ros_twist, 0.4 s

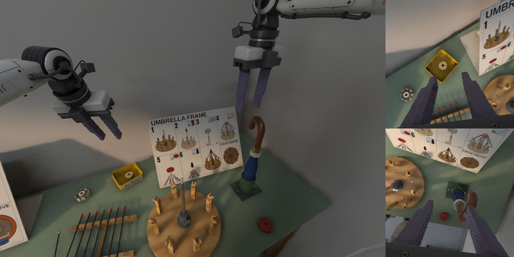R 479 -408 378, -1 2 -100, 0 -100 -2, 60. L 658 -2 285, 28 -22 -94, -45 -89 7, 45. Base. Camera 149 -41 602, 74 -39 -56, -46 -89 0

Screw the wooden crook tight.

finished: true
